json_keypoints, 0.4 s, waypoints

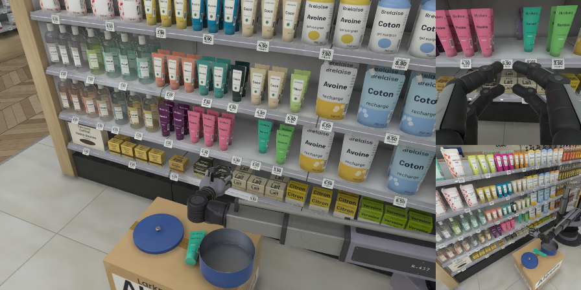R 514 -666 528, -66 -74 -12, -75 66 0, 11, tips 18 -14 146, 18 14 146, -18 13 146, -18 -14 146. Camera 916 318 1353, -30 -78 -55, -93 36 0
{"arm": {"points": [593.1, -577.1, 541.8, 525.8, -676.7, 527.8, 502.3, -655.8, 527.7], "thumb": [18.4, -13.9, 145.9], "index": [18.4, 13.5, 145.9], "middle": [-18.4, 12.9, 146.1], "ring": [-18.4, -13.6, 145.7]}}

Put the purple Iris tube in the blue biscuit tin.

{"arm": {"points": [458.9, -665.5, 541.3, 369.2, -745.8, 526.9, 350.4, -717.5, 526.8], "thumb": [18.4, -15.1, 146.9], "index": [18.4, 15.0, 146.8], "middle": [-18.4, 15.5, 146.9], "ring": [-18.4, -15.1, 146.6]}}
